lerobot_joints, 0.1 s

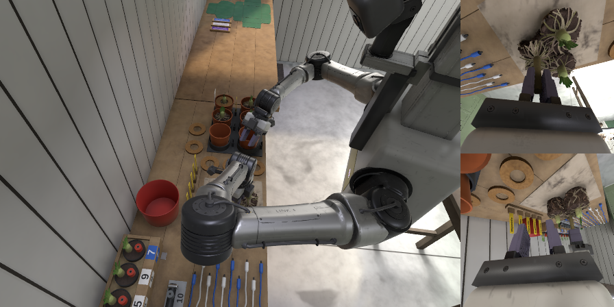R joints 69 47 -86 121 72 -51 0, 446 -82 167, 16 58 -80, -96 27 0, 32. L joints 102 38 -126 127 80 -62 -101, 384 160 145, 0 0 -100, -17 -99 0, 13. Torso joints 511. Base. Camera 243 640 956, 23 -61 -76, -91 -41 6
{"right_j1.pos": 68.7, "right_j2.pos": 46.8, "right_j3.pos": -86.0, "right_j4.pos": 121.0, "right_j5.pos": 71.8, "right_j6.pos": -50.7, "right_j7.pos": -0.3, "right_grip.pos": 34, "left_j1.pos": 102.2, "left_j2.pos": 37.8, "left_j3.pos": -125.9, "left_j4.pos": 127.4, "left_j5.pos": 80.1, "left_j6.pos": -61.9, "left_j7.pos": -100.5, "left_grip.pos": 14, "t1.pos": 510.7, "forward.pos": 0.0, "left.pos": 0.0, "turn_left.pos": 0.0}

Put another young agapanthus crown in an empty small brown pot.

{"right_j1.pos": 65.9, "right_j2.pos": 42.0, "right_j3.pos": -87.1, "right_j4.pos": 125.3, "right_j5.pos": 62.3, "right_j6.pos": -53.0, "right_j7.pos": 9.0, "right_grip.pos": 34, "left_j1.pos": 102.3, "left_j2.pos": 37.9, "left_j3.pos": -125.8, "left_j4.pos": 127.5, "left_j5.pos": 80.3, "left_j6.pos": -61.8, "left_j7.pos": -100.8, "left_grip.pos": 0, "t1.pos": 510.6, "forward.pos": 0.0, "left.pos": 0.1, "turn_left.pos": 0.0}
